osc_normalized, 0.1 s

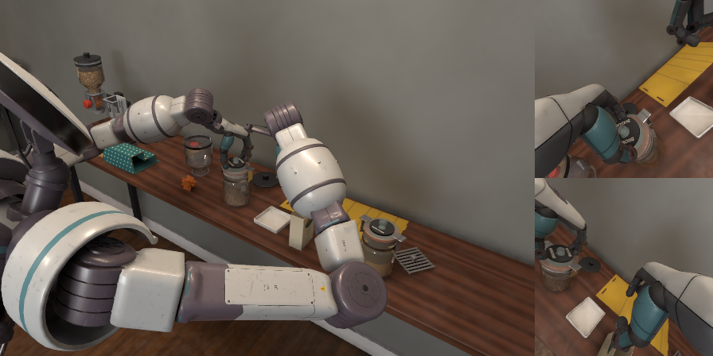R 744 -200 220, -1 0 -100, 99 17 -1, 30, tips 25 23 133, 24 93 135, 9 54 93. L 787 32 172, 0 0 -100, -97 26 0, 61, tips 22 -15 154, 30 -97 155, 6 -96 154. Base. Camera -145 -691 834, 72 46 -53, 55 -84 2

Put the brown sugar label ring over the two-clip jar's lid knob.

[0.000, 0.000, 0.000, 0.000, 0.000, 0.000, 0.50, 0.000, 0.000, 0.000, 0.000, 0.000, 0.000, 0.000, 0.000, 0.000, 0.000, 0.000, 0.000, 0.000, 0.000, 0.000, -0.05, 0.000, 0.000, 0.000, 0.000, 0.000, 0.000, 0.000, -0.008, 0.001, 0.000, 0.000, 0.000]
